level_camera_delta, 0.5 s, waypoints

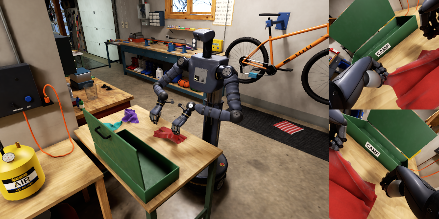R -83 823 1349, -5 99 -14, -59 -14 -80, 0, tips 14 51 120, 21 55 125, 4 53 124, -12 50 121, -28 52 109. L 60 826 1213, -13 99 -5, 78 14 60, 0, tips 15 -51 120, 21 -56 125, 4 -52 124, -12 -51 122, -28 -53 110. Base. Camera 926, -1 46 89, 100 2 0

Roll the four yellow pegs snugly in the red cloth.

R506497506499500500500t503510496i499488496m500497499r500501500l500500500 L505497506499500501501t503485493i498515494m500504498r500500500l500500500 B500500500
